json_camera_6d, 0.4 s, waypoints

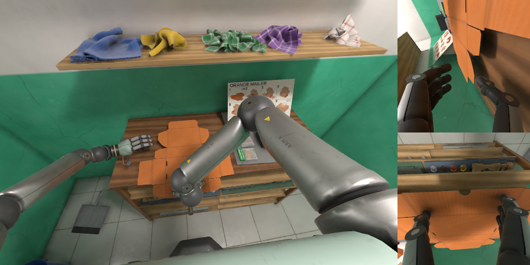R -50 254 701, -11 23 97, -98 12 -14, 126, tips 0 -76 145, 23 74 147, 0 74 147, -23 74 147. L -274 60 793, 85 -18 50, -38 44 81, 48, tips 0 34 145, 23 -32 147, 0 -32 147, -23 -32 147. Base. Head -7 48. Camera 1506, 0 -67 -74
{"right": {"position": [-0.050, 0.254, 0.701], "rotation": [0.147, 0.967, -0.209, -0.983, 0.119, -0.141], "gripper": 0.126, "thumb": [0.000, -0.076, 0.145], "index": [0.023, 0.074, 0.147], "middle": [0.000, 0.074, 0.147], "ring": [-0.023, 0.074, 0.147]}, "left": {"position": [-0.274, 0.060, 0.793], "rotation": [0.367, 0.880, -0.303, -0.380, 0.439, 0.814], "gripper": 0.048, "thumb": [0.000, 0.034, 0.145], "index": [0.023, -0.032, 0.147], "middle": [0.000, -0.032, 0.147], "ring": [-0.023, -0.032, 0.147]}, "base": [0.000, 0.000, 0.000], "head": [-0.118, 0.837]}

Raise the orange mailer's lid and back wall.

{"right": {"position": [-0.050, 0.254, 0.701], "rotation": [0.151, 0.966, -0.209, -0.983, 0.123, -0.139], "gripper": 0.126, "thumb": [0.000, -0.076, 0.145], "index": [0.023, 0.074, 0.146], "middle": [0.000, 0.073, 0.147], "ring": [-0.023, 0.073, 0.147]}, "left": {"position": [-0.267, 0.064, 0.800], "rotation": [0.367, 0.881, -0.298, -0.382, 0.435, 0.815], "gripper": 0.048, "thumb": [0.000, 0.034, 0.145], "index": [0.023, -0.032, 0.147], "middle": [0.000, -0.032, 0.147], "ring": [-0.023, -0.032, 0.147]}, "base": [0.000, 0.000, 0.000], "head": [-0.117, 0.837]}
